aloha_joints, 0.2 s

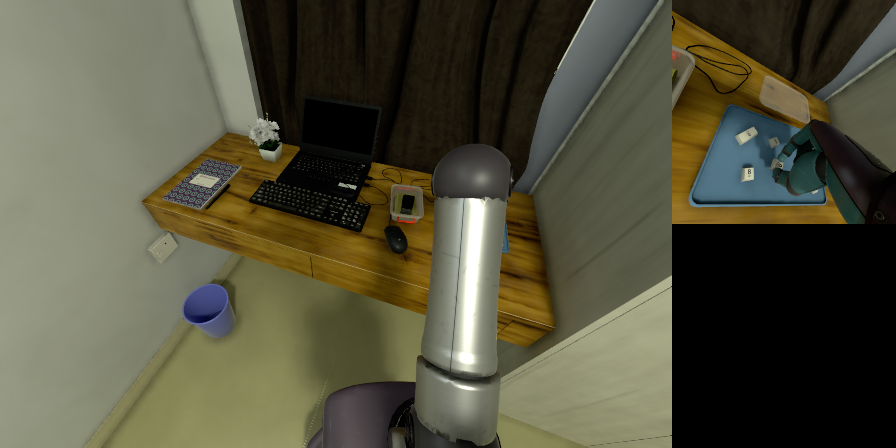R joints 6 48 -28 85 35 17 -12, 626 -271 38, -1 0 -100, 79 -61 -1, 2, tips 15 33 124, 16 58 126, 7 43 69, -10 40 61, -21 39 55. Torso joints 559. Base. Camera 22 154 694, 68 1 -74, 1 -100 0
[0.103, 0.843, -0.495, 1.490, 0.616, 0.293, -0.210, 0.03, 0.015, 0.033, 0.124, 0.016, 0.058, 0.126, 0.007, 0.043, 0.069, -0.010, 0.040, 0.061, -0.021, 0.039, 0.055, 0.559, 0.000, 0.000, 0.000]

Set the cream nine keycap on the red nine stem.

[0.373, 0.738, -0.188, 1.532, 0.585, 0.325, -0.598, 0.00, 0.016, 0.039, 0.122, 0.017, 0.052, 0.123, 0.007, 0.043, 0.067, -0.010, 0.041, 0.060, -0.021, 0.040, 0.055, 0.559, 0.000, 0.000, 0.000]
